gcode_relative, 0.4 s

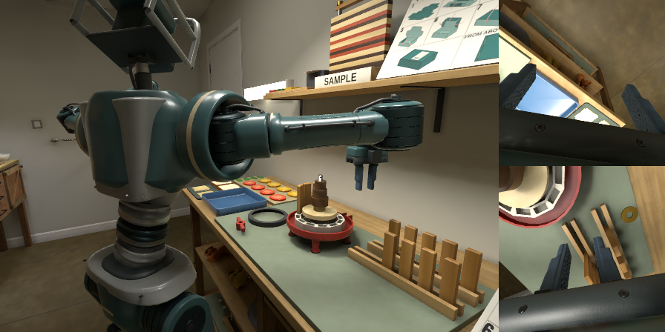R 480 -404 234, 0 0 -100, 74 -67 0, 30. L 302 359 354, 0 0 -100, 0 100 0, 110. Base. Camera -351 -561 461, 80 56 -20, 57 -82 -2

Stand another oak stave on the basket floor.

T1 G91 G1 X-3.6 Y-72.0 Z-43.4 A-0.1 B0.2 C11.2 S30.0
